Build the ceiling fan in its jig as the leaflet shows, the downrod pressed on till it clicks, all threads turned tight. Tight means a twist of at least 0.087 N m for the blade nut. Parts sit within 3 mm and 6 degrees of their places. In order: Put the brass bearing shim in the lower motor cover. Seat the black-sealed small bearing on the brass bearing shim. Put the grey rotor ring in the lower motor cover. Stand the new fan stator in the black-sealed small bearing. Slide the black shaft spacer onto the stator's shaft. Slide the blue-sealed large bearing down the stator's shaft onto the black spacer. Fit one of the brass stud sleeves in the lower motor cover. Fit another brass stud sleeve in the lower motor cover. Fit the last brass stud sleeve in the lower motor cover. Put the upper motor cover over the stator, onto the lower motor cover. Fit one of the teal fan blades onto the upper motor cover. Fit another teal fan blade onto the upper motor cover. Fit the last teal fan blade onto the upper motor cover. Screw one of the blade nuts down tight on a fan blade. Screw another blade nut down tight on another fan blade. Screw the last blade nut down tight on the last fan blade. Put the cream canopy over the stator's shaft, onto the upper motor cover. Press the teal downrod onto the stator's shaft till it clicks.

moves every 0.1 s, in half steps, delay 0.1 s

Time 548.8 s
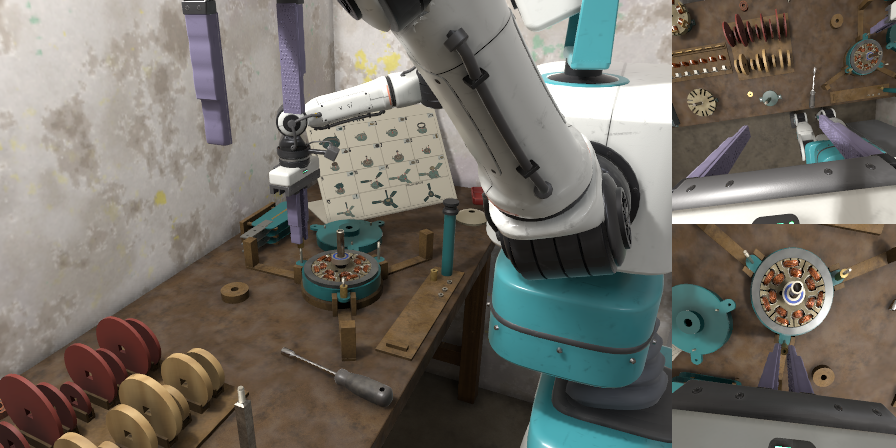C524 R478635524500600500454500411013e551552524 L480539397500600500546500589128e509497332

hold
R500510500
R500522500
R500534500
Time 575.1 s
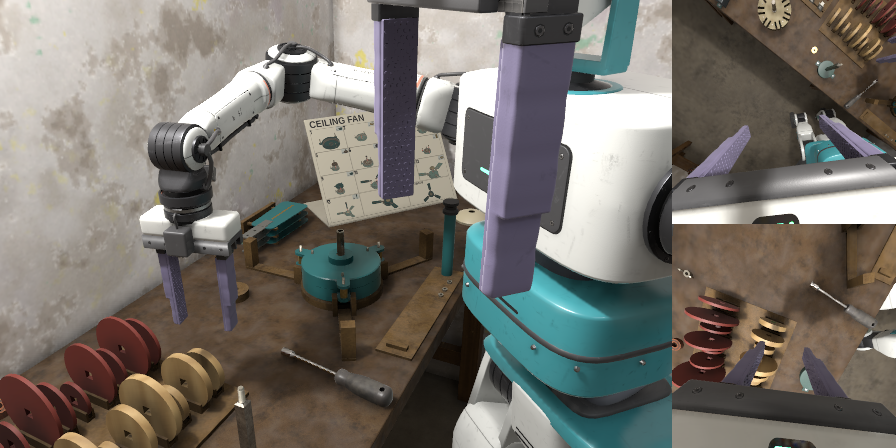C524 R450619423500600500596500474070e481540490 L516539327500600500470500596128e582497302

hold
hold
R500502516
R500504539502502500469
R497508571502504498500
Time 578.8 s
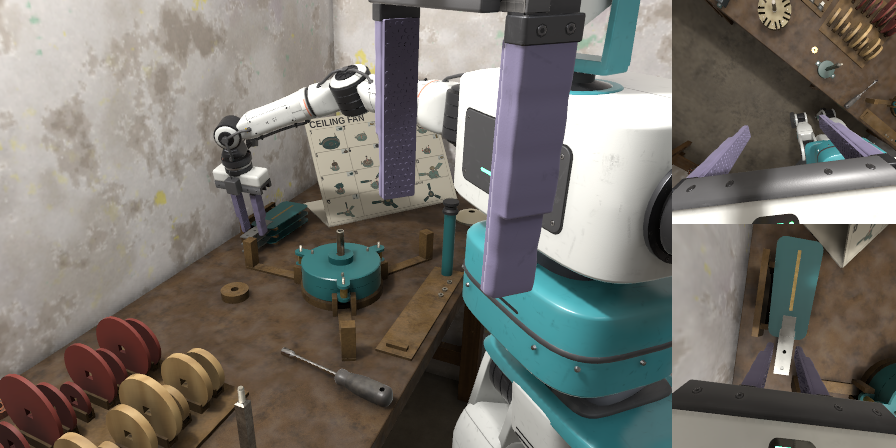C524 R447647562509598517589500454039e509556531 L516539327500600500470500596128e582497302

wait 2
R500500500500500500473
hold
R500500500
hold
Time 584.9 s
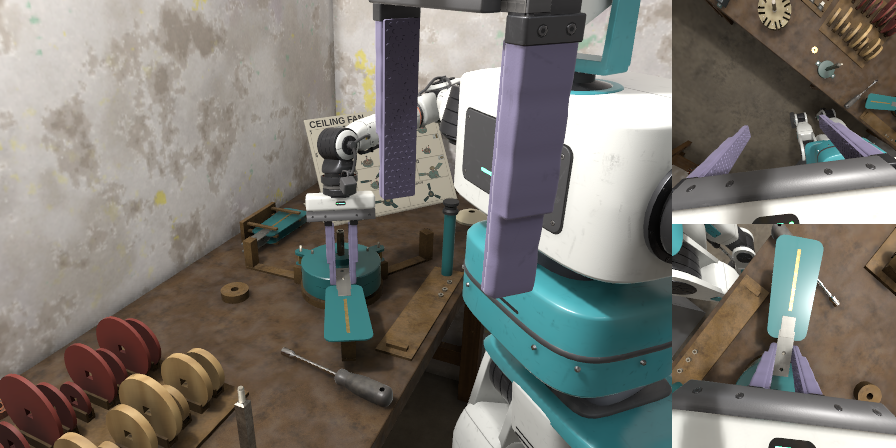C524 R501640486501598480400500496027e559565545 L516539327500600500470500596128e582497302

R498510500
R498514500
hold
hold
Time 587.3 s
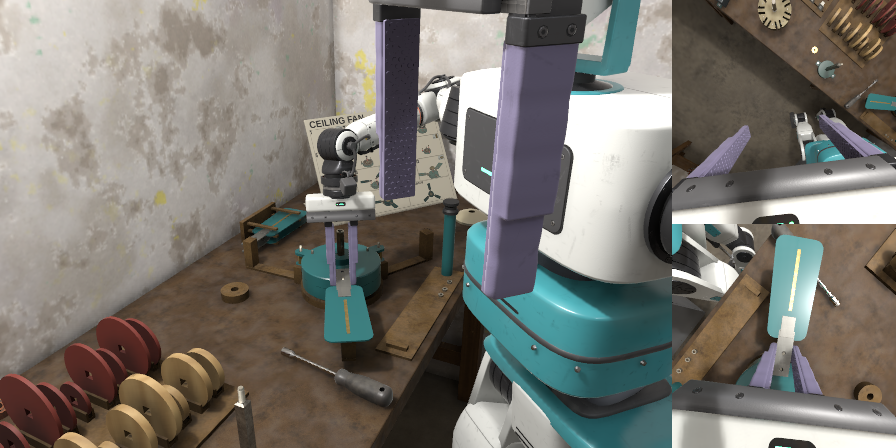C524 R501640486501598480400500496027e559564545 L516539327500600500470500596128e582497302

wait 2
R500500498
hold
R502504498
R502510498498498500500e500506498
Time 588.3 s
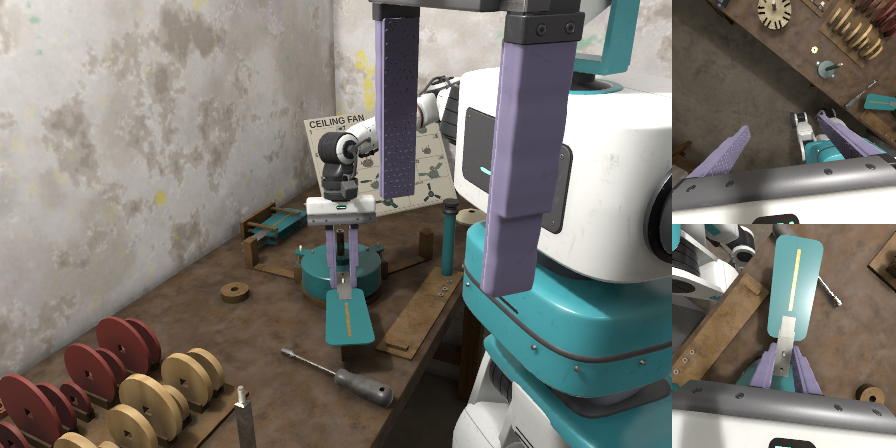C524 R501642486501598480400500495027e559565545 L516539327500600500470500596128e582496302

hold
R500500500
hold
hold
hold
R500500500500500500513
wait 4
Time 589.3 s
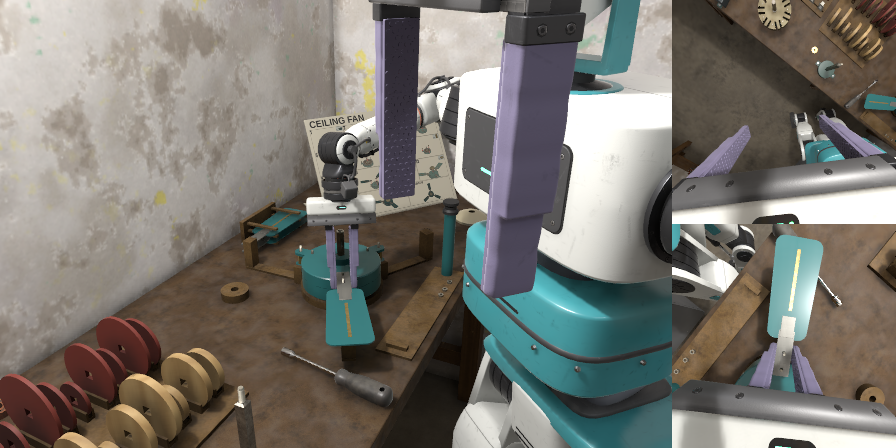C524 R501642486501598480400500495040e559565545 L516539327500600500470500596128e582497302

hold
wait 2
R500488500
R498474500500498500500
R494454507500490500500
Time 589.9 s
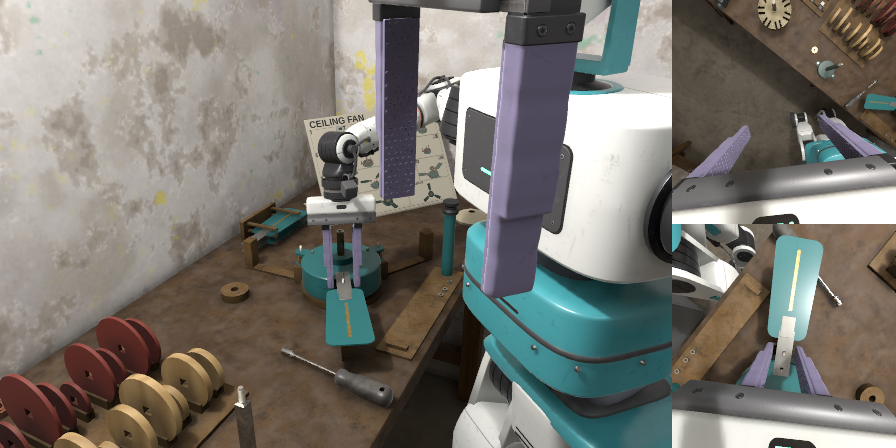C524 R501640486501598480400500495040e559565545 L516539327500600500470500596128e582497302

R485438521500478500500
R470438545500456500500e479500502
R455444566500434500500e457496501
R444448578500422500500e439488499
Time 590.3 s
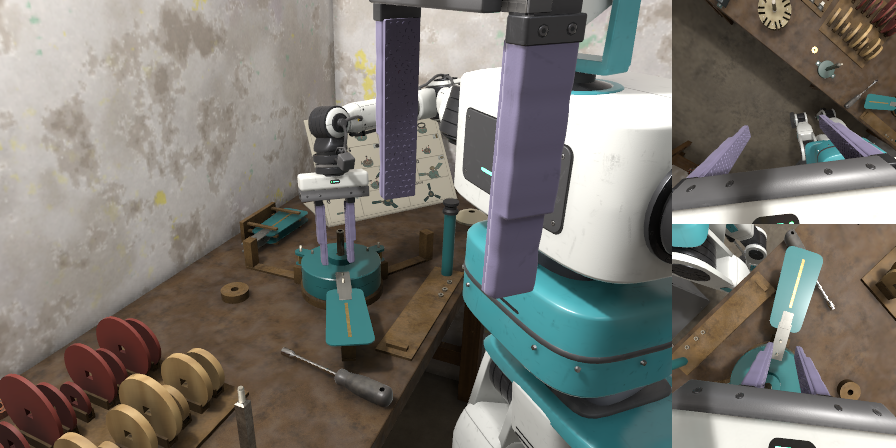C524 R496628493506598481405500470040e555564545 L517539327500600500470500596128e582497302

R440450585502416500500e431480497
R440452587502412500500e429478495
R437456589502412500500
R437472591502412500500
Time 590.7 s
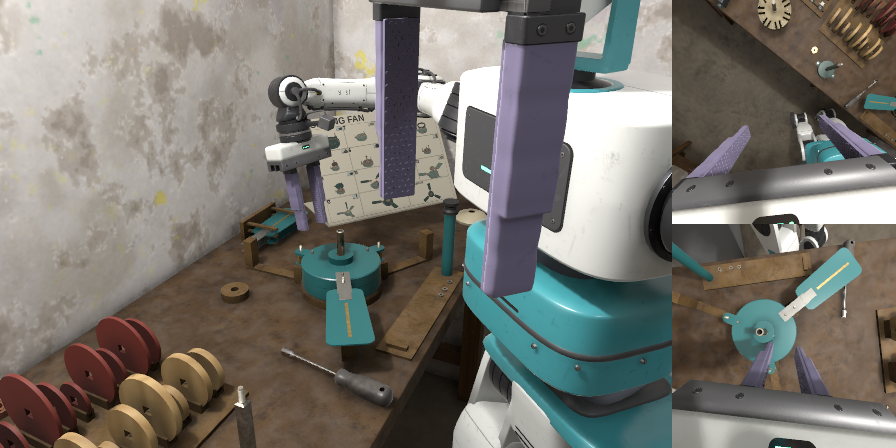C524 R483616512516598488442499418040e540560544 L516539327500600500470500596128e583496302

R437492589502412500500
R437522589502414500500
R437548589503416503500
R435562590503416503500
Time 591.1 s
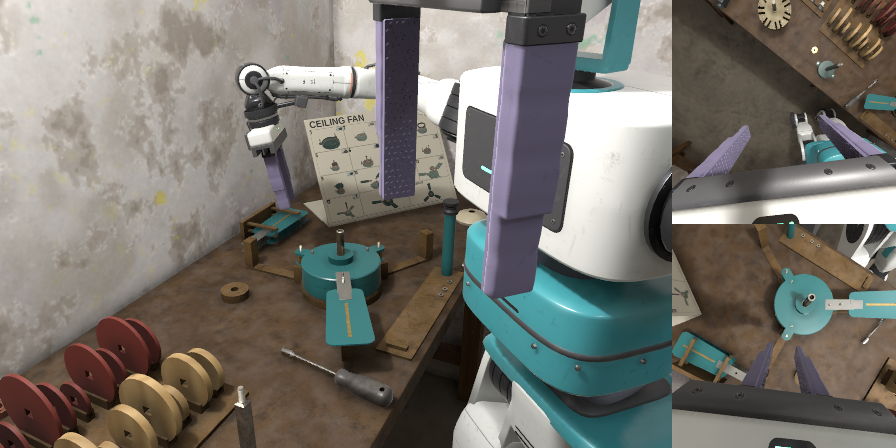C524 R469617531521598499505498400040e528554541 L516539327500600500470500596128e583496302

R435566590503414503500
R435568588503414503500
R436568586503418503500
R444568578502430502500
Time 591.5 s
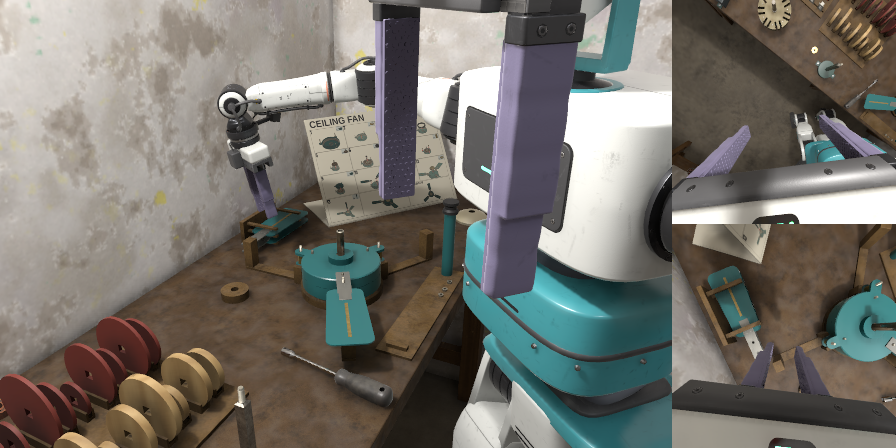C524 R455631550516598512564499423040e517554536 L516539327500600500470500596128e583496302

R457566564502444502500
R474552541503464503500
R489534522503484503500
R498516510
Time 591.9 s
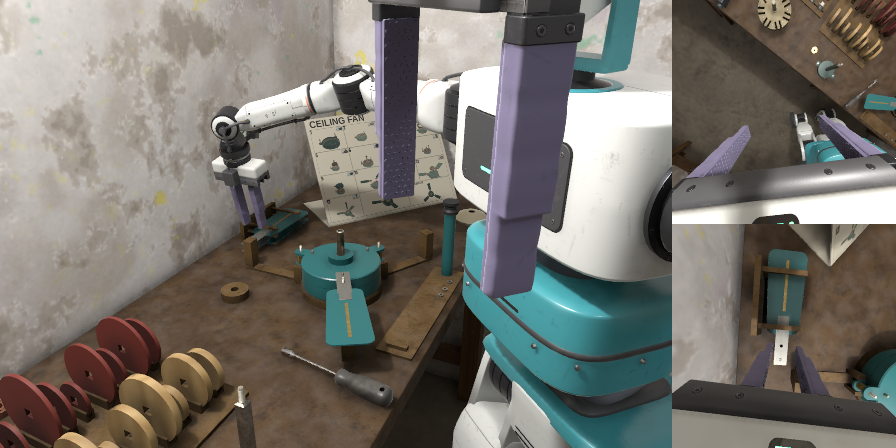C524 R447643561510598516587499450040e510556532 L516539327500600500470500596128e583496302

R499506504502498500500
hold
hold
hold
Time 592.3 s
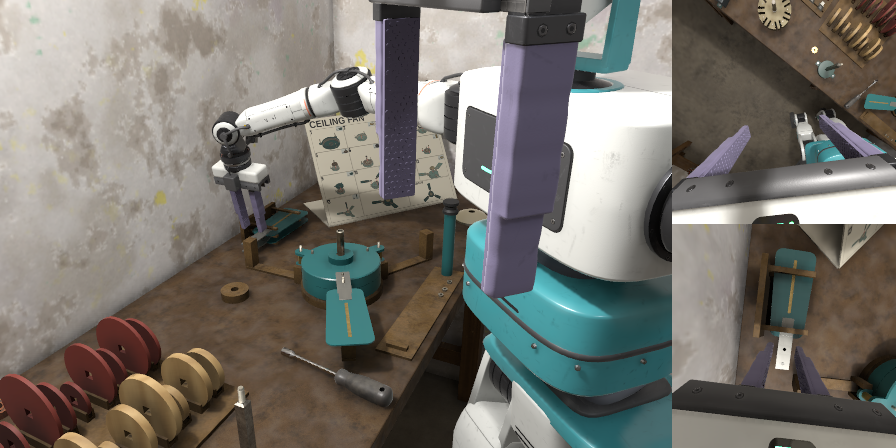C524 R447644562510598517588500452040e510557531 L516539327500600500470500596128e582496302

hold
R502500500
hold
hold
hold
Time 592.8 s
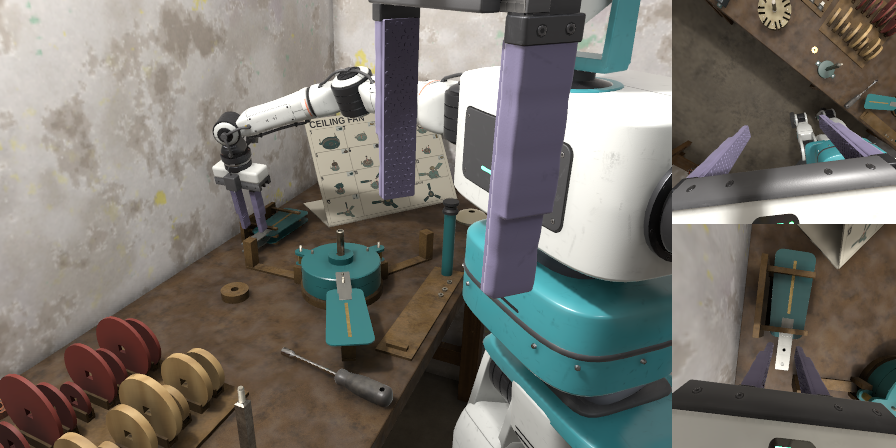C524 R447644562510598517588500452040e510557532 L516539327500600500470500596128e582496302

R500508498
R500516498500498500500
R500526498
R502534500500498500500
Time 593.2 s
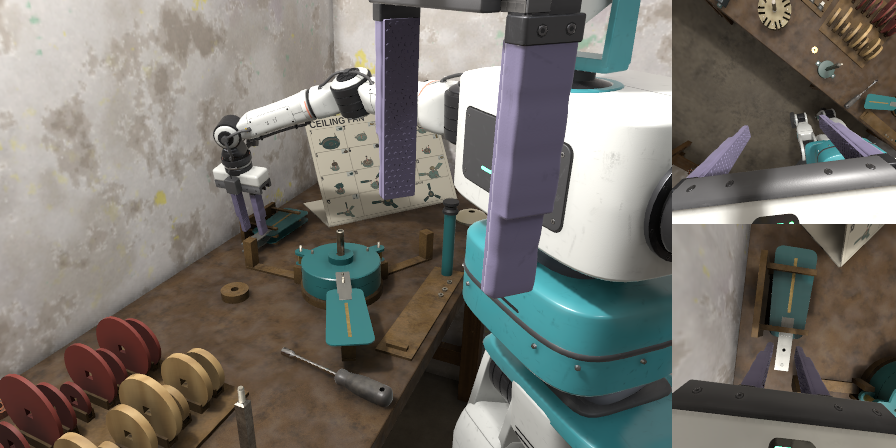C524 R447648562510598517588500452040e509558531 L516539327500600500470500596128e582496302

R503530503
R502518502
R500508502
hold
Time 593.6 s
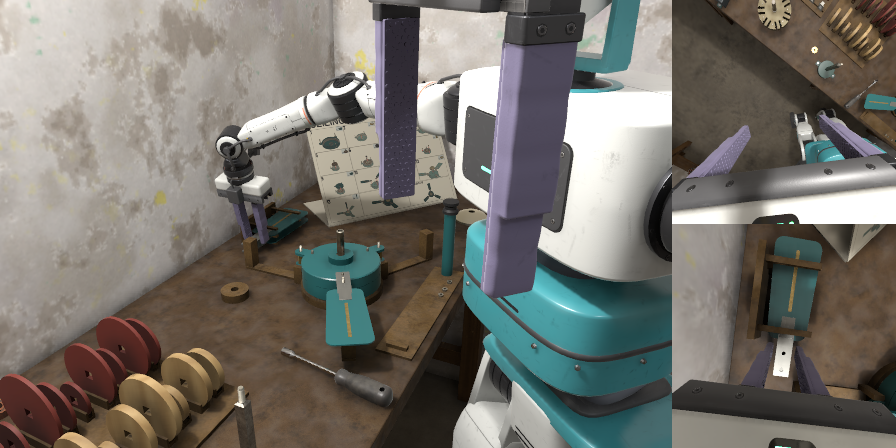C524 R448652562510598518588500453040e508559530 L516539327500600500470500596128e582496302

hold
R500500500500500500472
hold
hold
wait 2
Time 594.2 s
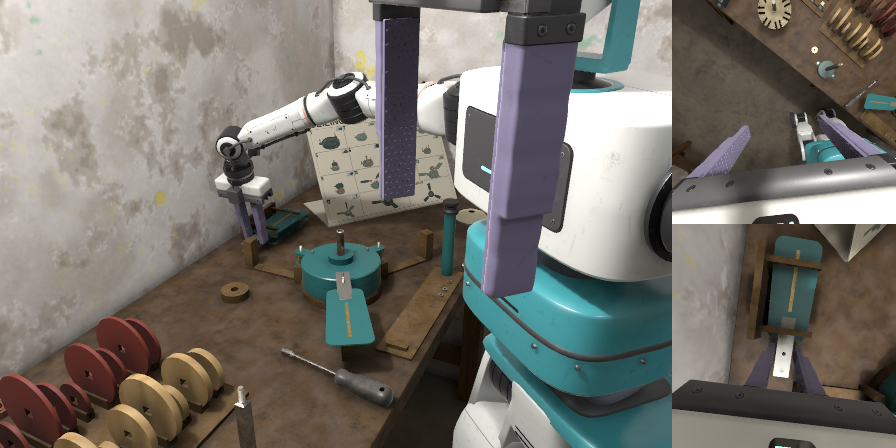C524 R448652563510598518588500453027e508559530 L516539327500600500470500596128e582496302

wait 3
R500498498
R500496498500502500500
R500494490500510500500
R502494480500522500500
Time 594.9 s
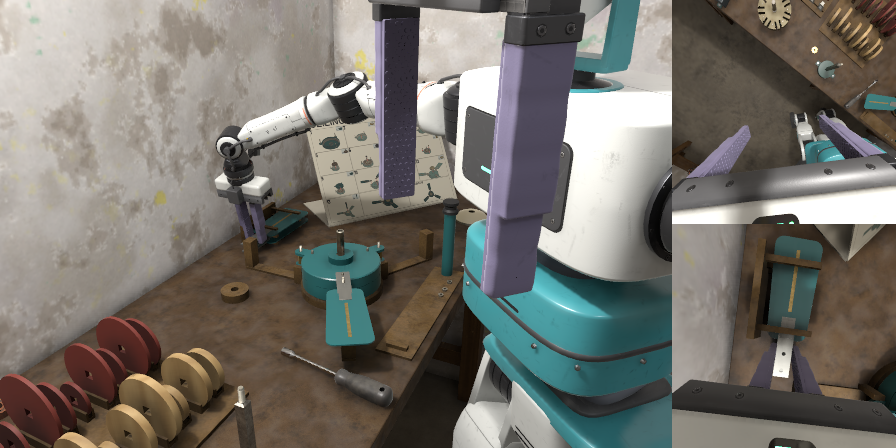C524 R448652562510598517587500451027e509559530 L516539327500600500470500596128e582496302

R508496473500538500500
R513496470500550500500
R526498477500550500500e508488508
R538498484500546500500
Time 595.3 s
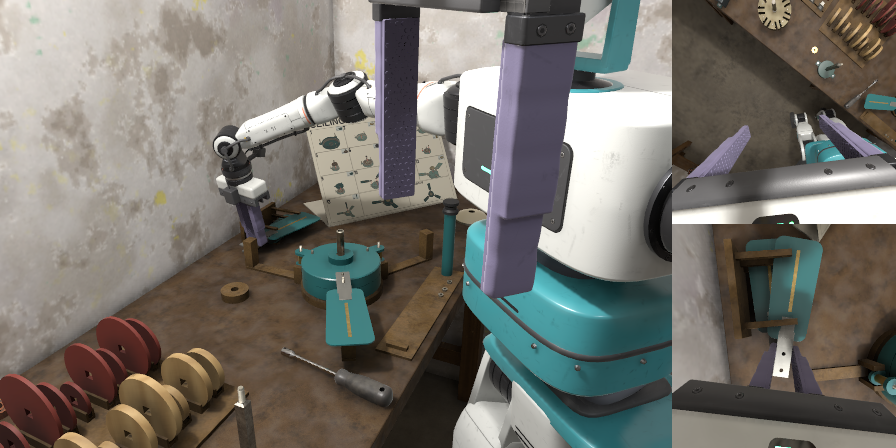C524 R450651556514598513568500427027e509558531 L516539327500600500470500596128e582496302

R550498486500536498500
R557498484500524498500
R560488480500514500500
R560474478500508500500
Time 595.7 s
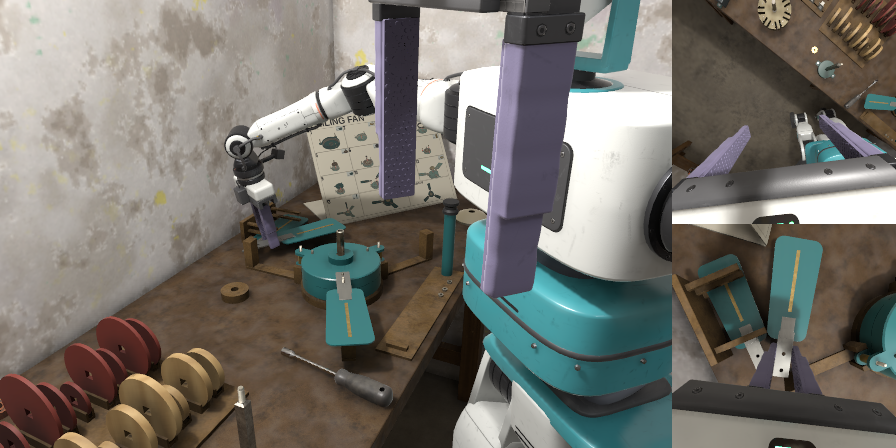C524 R461651552517598510549500413027e521556538 L516539327500600500470500596128e582496302

R570458472
R581448467498500498500
R593444461498496498500e602518522
R600446455
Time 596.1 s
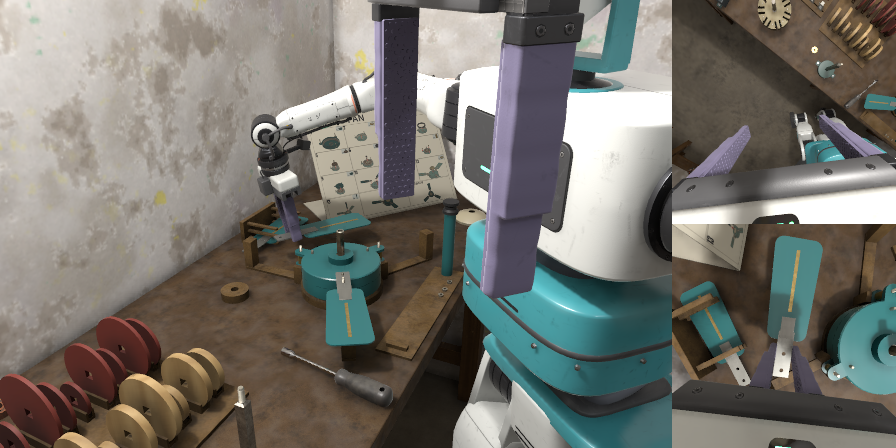C524 R478641546516598510547501412027e543558545 L516539327500600500470500596128e582496302

R605456451498496498500
R609468452499494496500
R613482451499494496500e598510491
R613494451499494496500e602512484
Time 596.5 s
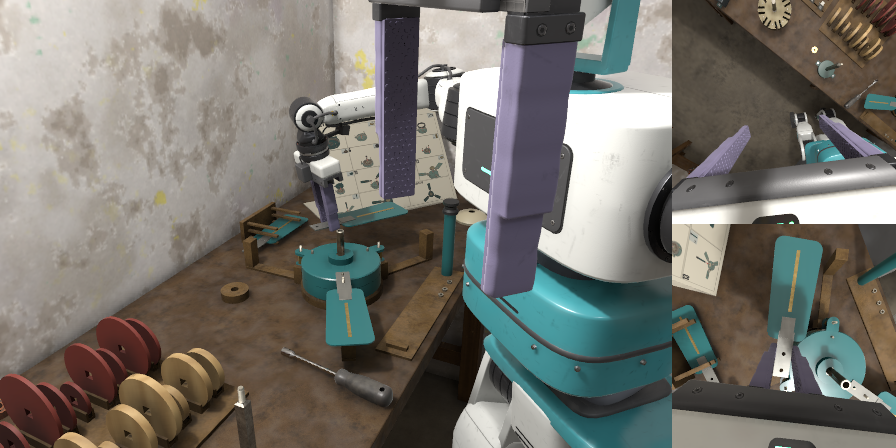C524 R501632535516598511550501414027e566560545 L516539327500600500470500596128e582496302

R600508456
R578518464498496498500
R548522478
R523520489498498498500
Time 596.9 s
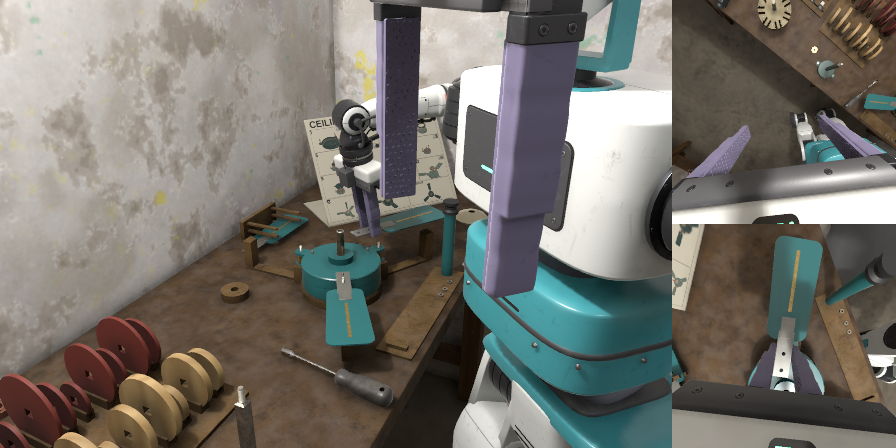C524 R521634527516598511553501415027e582560540 L516539327500600500470500596128e582496302

R507512495
hold
hold
hold
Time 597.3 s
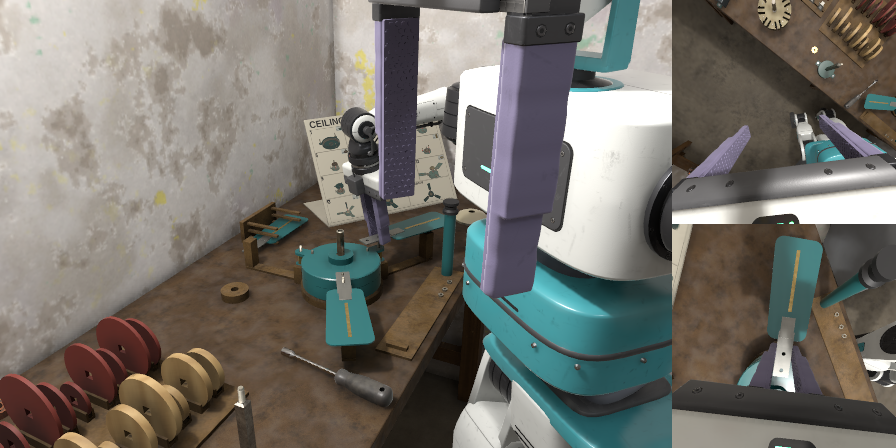C524 R522636526516598511553500415027e582560540 L516539327500600500470500596128e583496302

R500506502500500498500
R502512502
R502516500e502508500
R500516500e500506502
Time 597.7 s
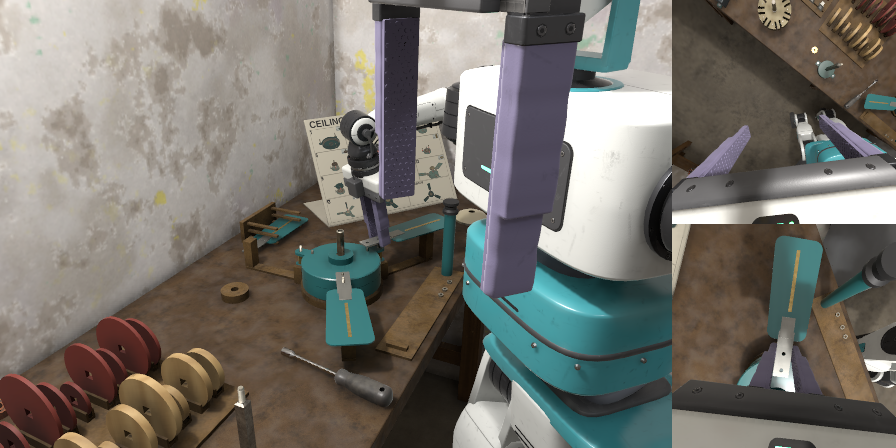C524 R522639526517598510553500415027e582561540 L516539327500600500470500596128e582496302

Re498504502
R500502500
hold
hold
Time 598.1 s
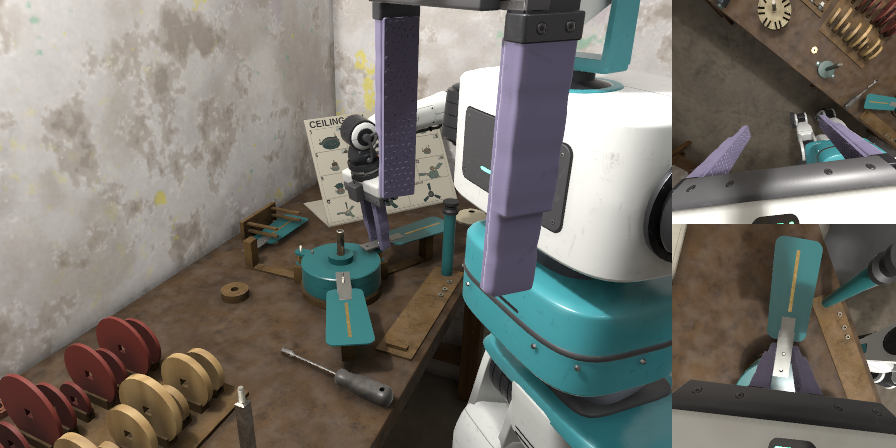C524 R522640526517598511553500415027e582561540 L516539327500600500470500596128e582496302

R500502500
R500508500
R500510500
R500508500
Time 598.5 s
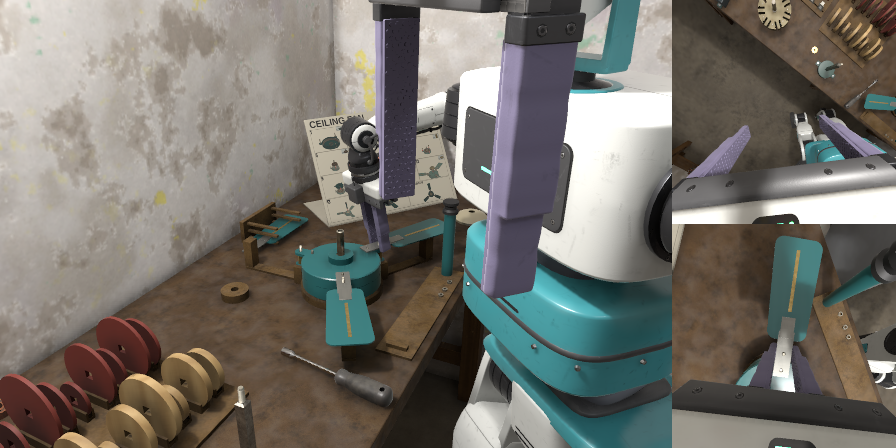C524 R522642526517598510553500415027e581561541 L516539327500600500470500596128e582496302

R500506500
R500502500500502500500
hold
hold
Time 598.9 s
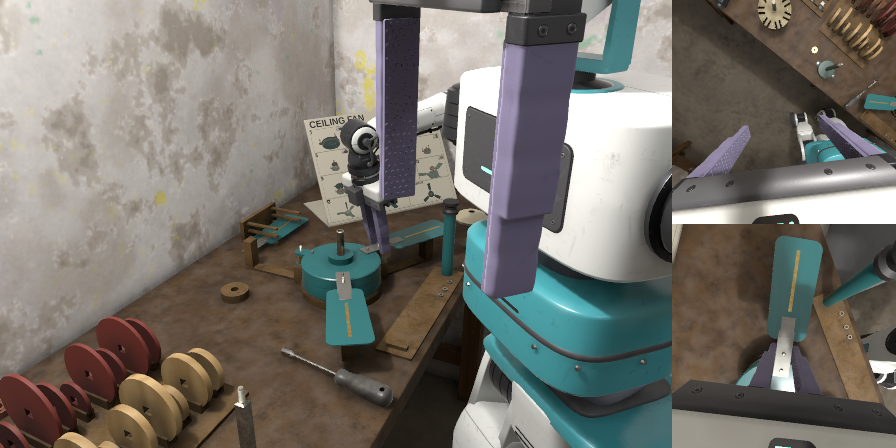C524 R522642526517598511553500415027e581561541 L516539327500600500470500596128e582496302

R500502500500500500513
hold
hold
hold
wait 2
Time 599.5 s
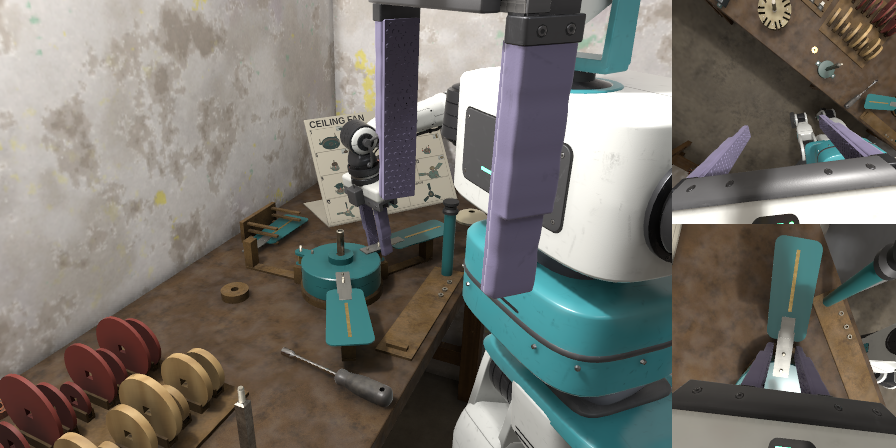C524 R522642526517598511553500415040e581561541 L516539327500600500470500596128e582496302

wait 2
R500488500
R498474502
R490462506500498502500
R477456511498494502500
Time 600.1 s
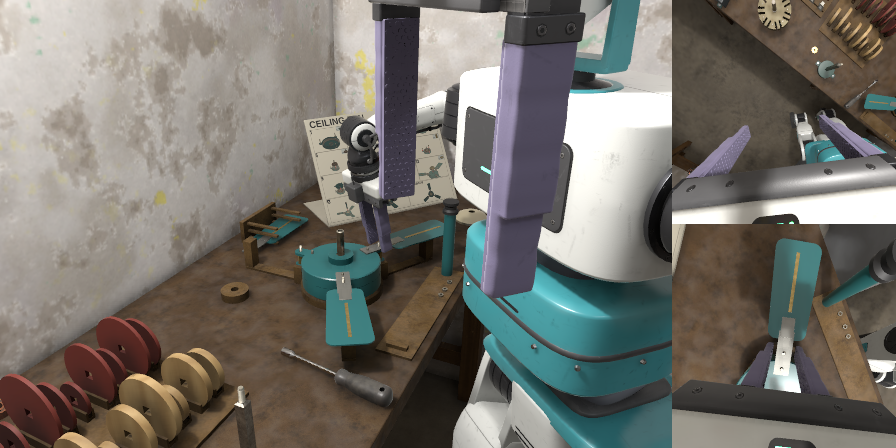C524 R522639526517598511553500415040e581560541 L516539327500600500470500596128e582496302

R449468526498490502500e469506512
R422486540497486503500e447510517
R405500549497482505500
R399508551496480507500
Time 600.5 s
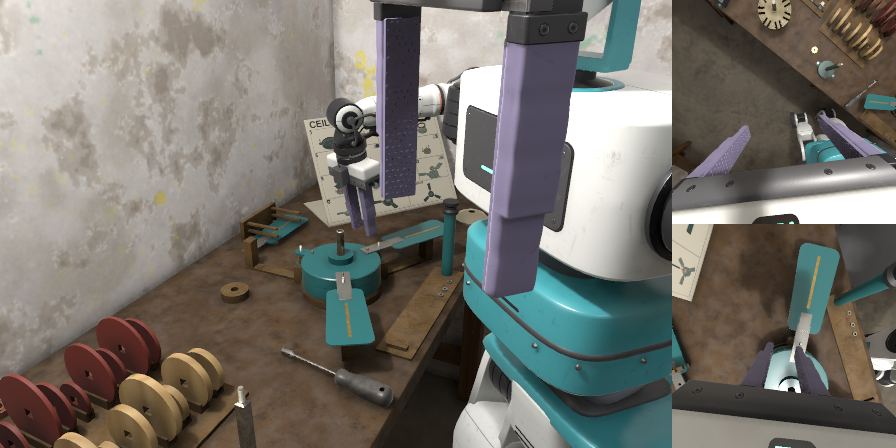C524 R509633533513599509560499420040e570561544 L516539327500600500470500596128e583496302

R394512552494480507500
R394514552494480507500e421500507
R394514552496478507500
R394512554496478507500
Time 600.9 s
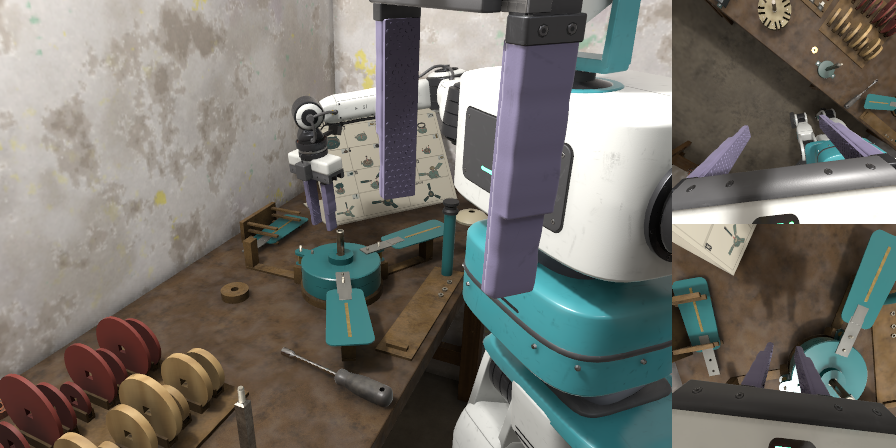C524 R482636546507600506574499432040e552560545 L516539327500600500470500596128e582497302

R396512553494480507500
R396514553494480507500
R400518552496480507500
R407522549497482505500
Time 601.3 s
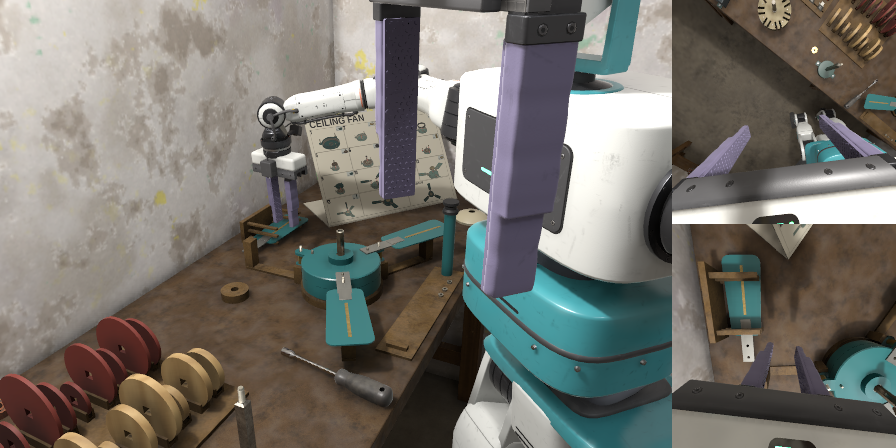C524 R462638556503600502582498443040e530556542 L516539327500600500470500596128e582496302

R428532537497486505500
R451542526499490504500
R476540515
R492530507502498502500
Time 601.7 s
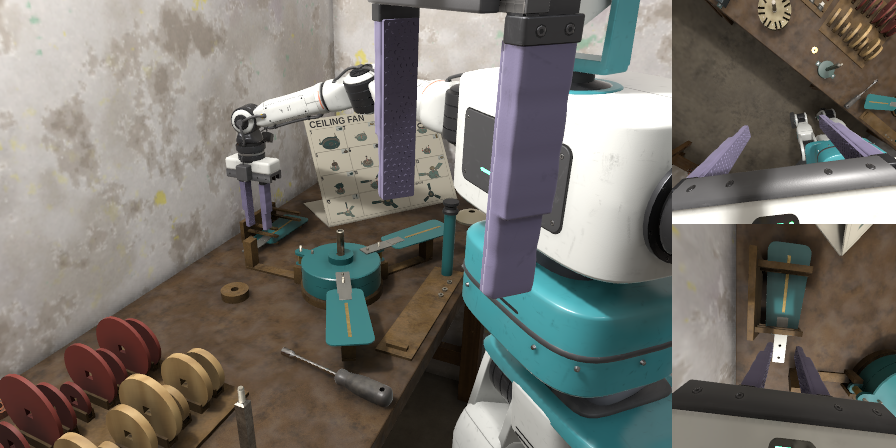C524 R448646563501600499587499451040e513557533 L516539327500600500470500596128e582496302

R500516502
hold
hold
hold
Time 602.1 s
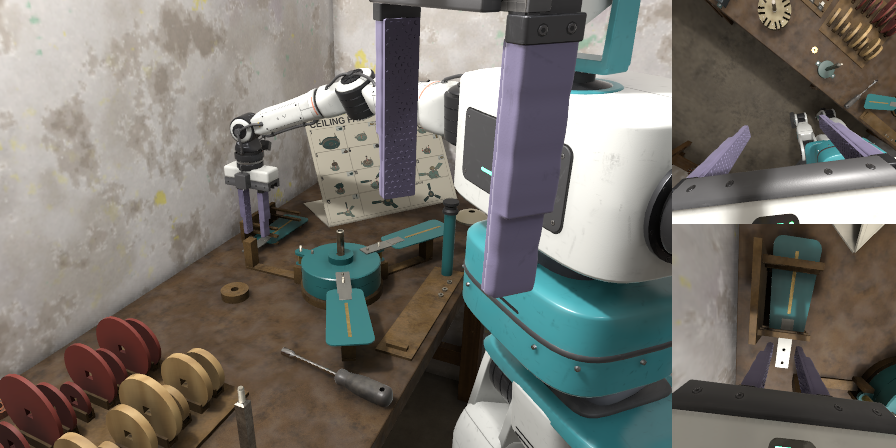C524 R448649564500600500587500451040e513558533 L516539327500600500470500596128e582496302

R500506498
R499514496500498500500
R497526493
R497534493500498500500
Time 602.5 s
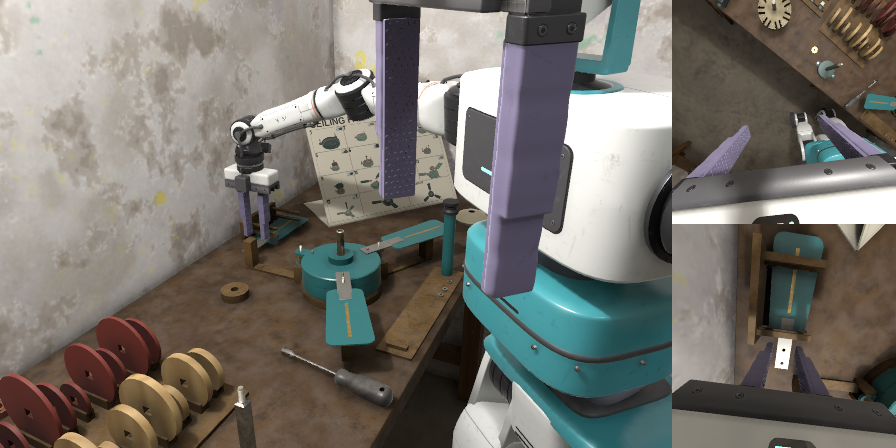C524 R448652563500600500588500452040e511559533 L516539327500600500470500596128e582496302

R498530498
R500520500
R500510500
hold
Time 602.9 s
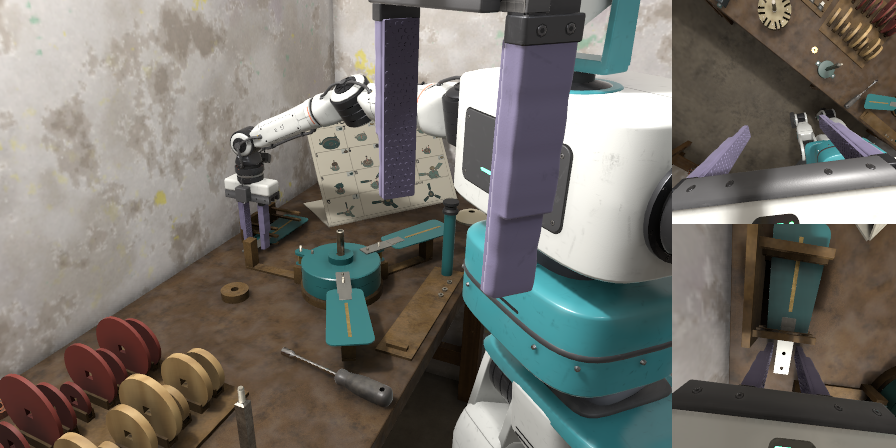C524 R448657562500600500588500453040e510561531 L516539327500600500470500596128e582496302

hold
R500500500500500500472
hold
hold
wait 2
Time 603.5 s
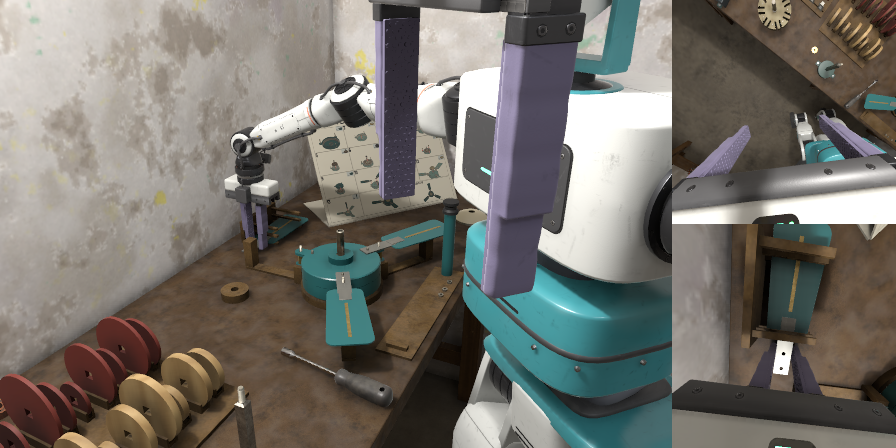C524 R448657562500600500588500453027e510561531 L516539327500600500470500596128e582496302

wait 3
R500498500
R500496498
R502494492500508500500
R501492484502520500500
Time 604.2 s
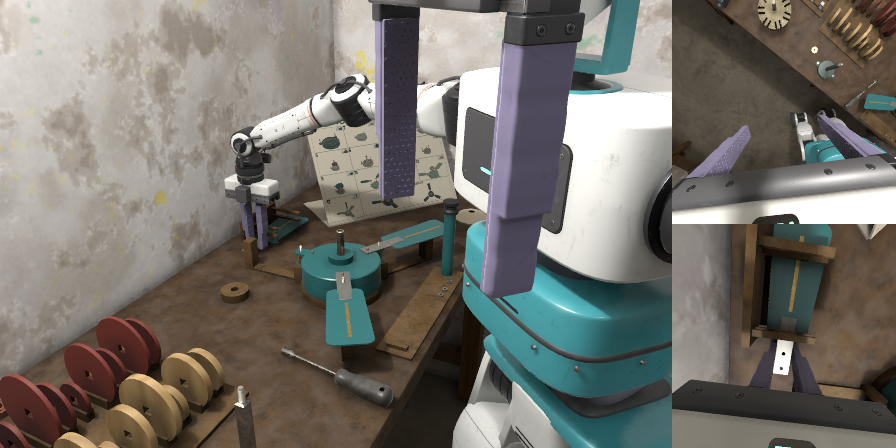C524 R448656562500600499587500451027e511560532 L516539327500600500470500596128e582496302

R504494474502534500500
R511496470500546500500
R524498477498550500500
R534500483498548500500
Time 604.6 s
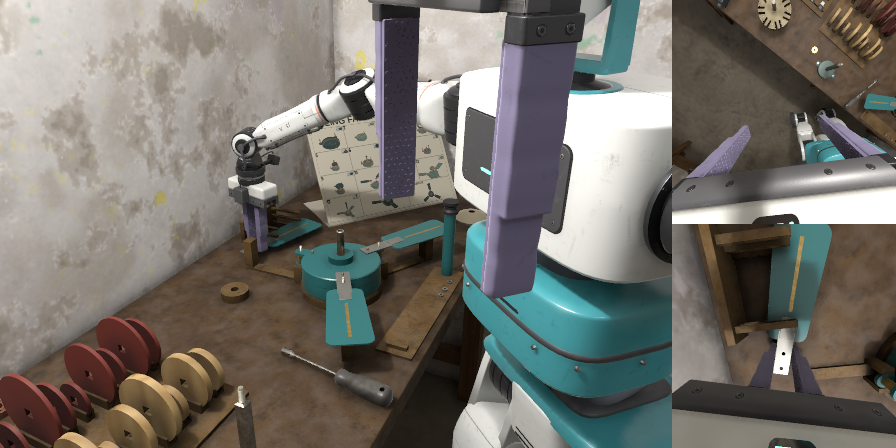C524 R450655556500600500567500426027e517558536 L516539327500600500470500596128e582496302

R544500485500538500500
R551498485500526498500
R553492483498516498500
R549484482
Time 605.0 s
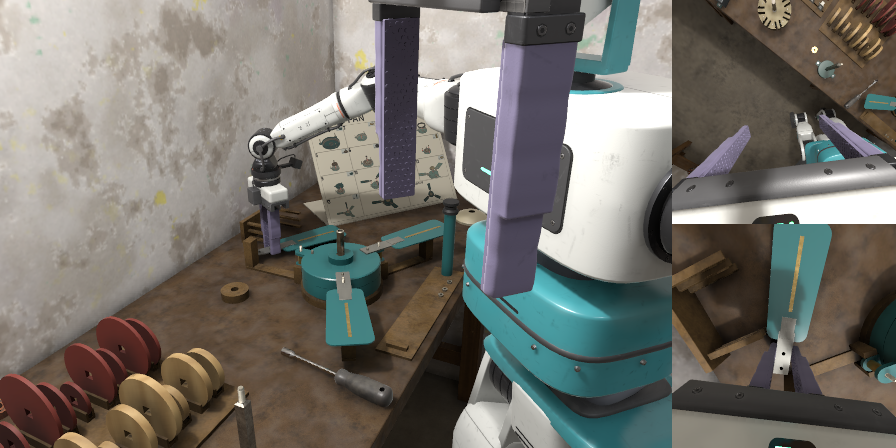C524 R461655552500600500549500413027e529557541 L516539327500600500470500596128e582496302

R537472482500488500500e552502514
R523464480500470500500e541506509
R515464479500456498500e527506506
R511466476500446498500e520502504
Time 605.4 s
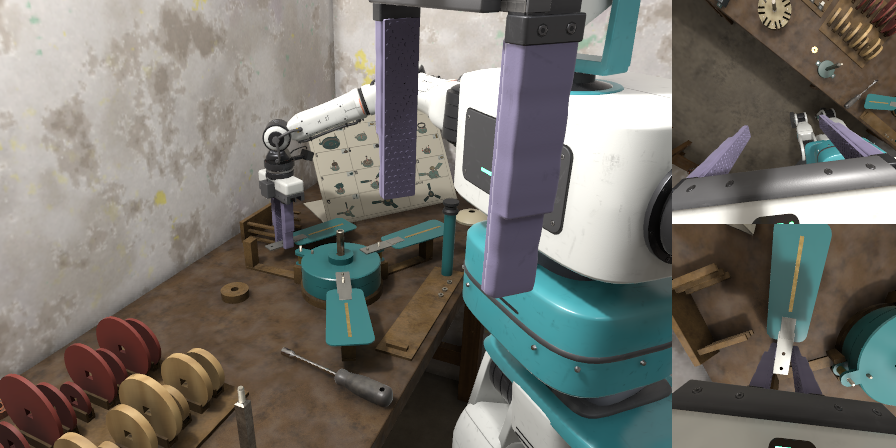C524 R467648548499600500565501424027e539557544 L516539327500600500470500596128e582497302

R510466474500440498500e516500503
R511464476500440498500e514500503
R511466476500442498500e516504501
R510466475498442500500
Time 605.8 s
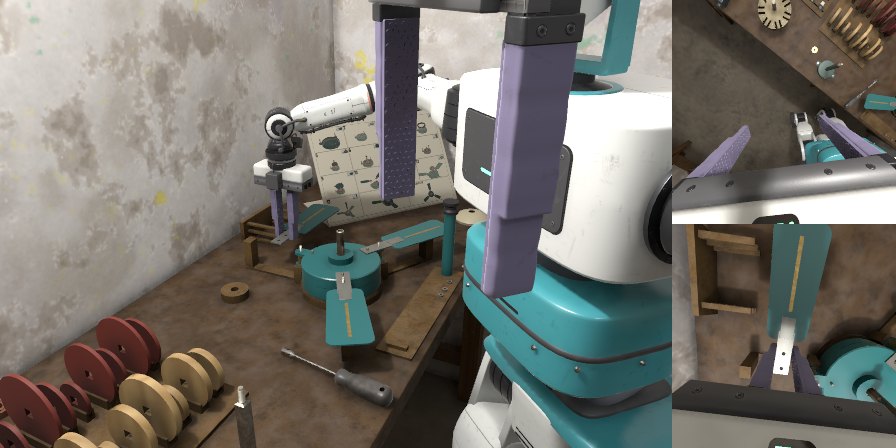C524 R470640543500600501592501462027e543558545 L516539327500600500470500596128e582496302

R508468473498440500500
R510472474500440498500
R510480475502440498500
R510486475500442500500
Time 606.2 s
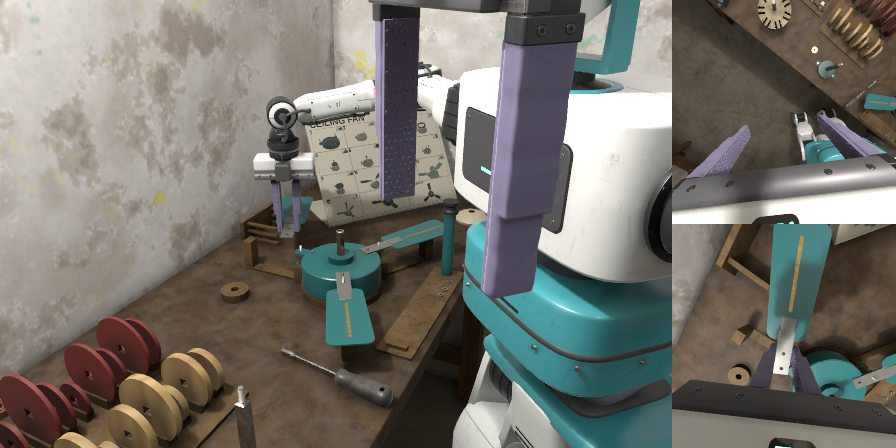C524 R471634537500600500600500508027e546558545 L516539327500600500470500596128e582496302

R511490476500442500500e510508500
R510492475500442500500
R510494474500442498500
R510494474500440498500
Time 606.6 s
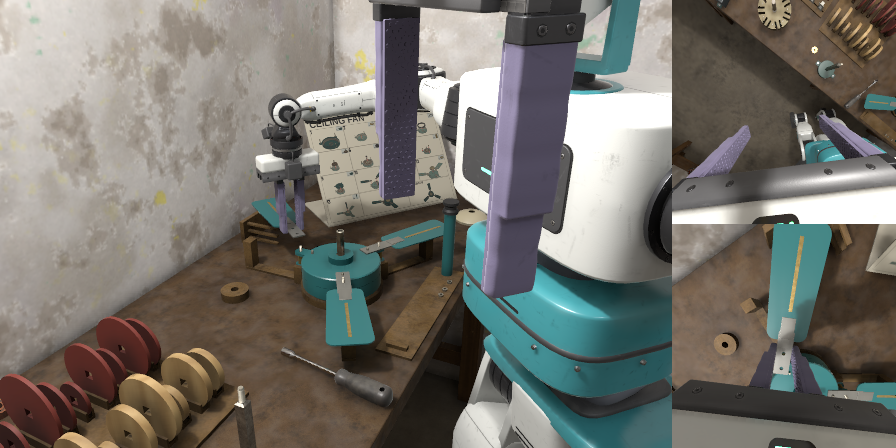C524 R474632531500600500586500551027e547558545 L516539327500600500470500596128e582496302

R510494475500440500500
R510496475500444500500
R509506479502452500500
R506516483502462500500
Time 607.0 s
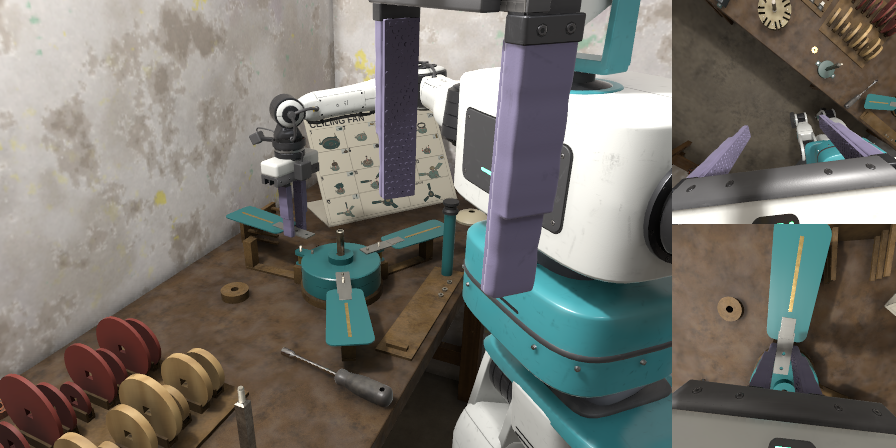C524 R476632526500600500557499582027e548557545 L516539327500600500470500596128e582496302

R504520491500476502500
R501518496500490502500e502504500
R500510498500498500500e500506500
hold
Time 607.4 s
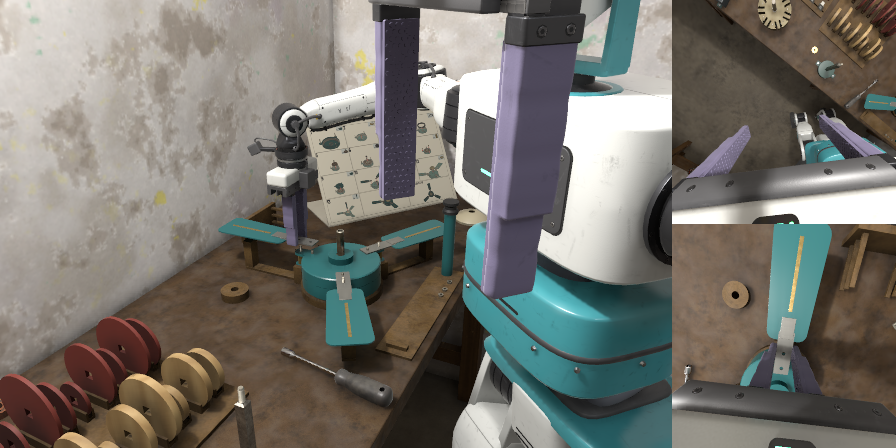C524 R476636524500600500547500588027e547558545 L516539327500600500470500596128e582497302

hold
hold
R502502500
R502506500500498502500
R502510500
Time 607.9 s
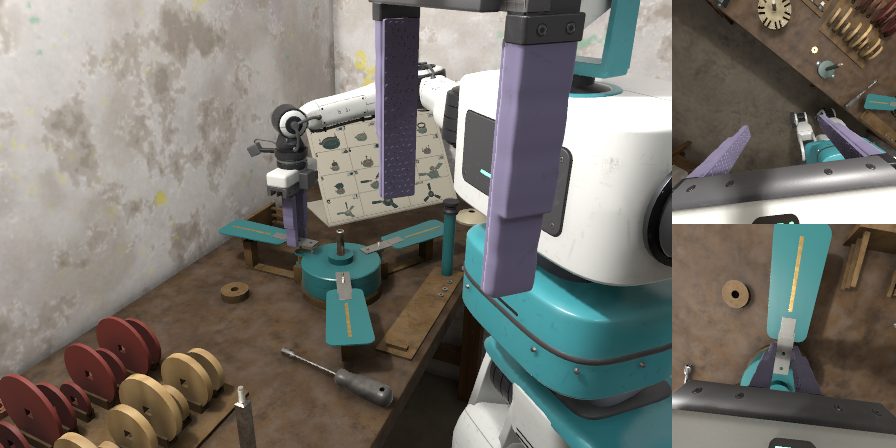C524 R477637524500600500547500588027e548558545 L516539327500600500470500596128e582497302

R502514500
R500514500
R500510500
hold
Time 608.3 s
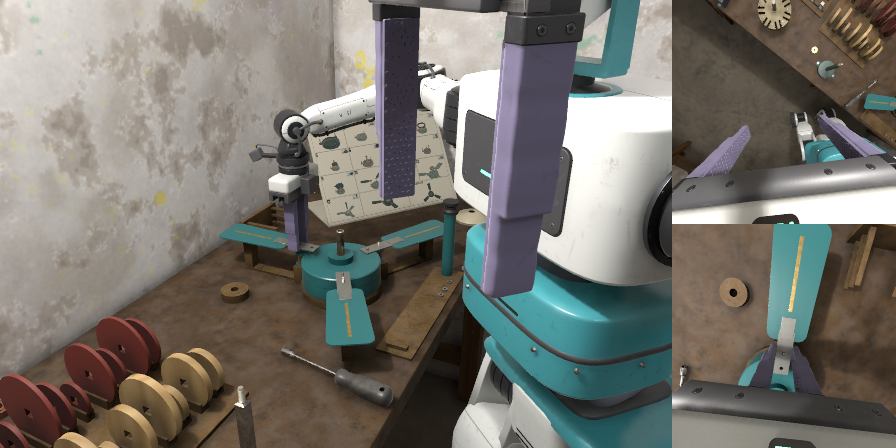C524 R477639524500600500546500589027e548558545 L516539327500600500470500596128e582497302

R500502500
R500500500
hold
hold
hold
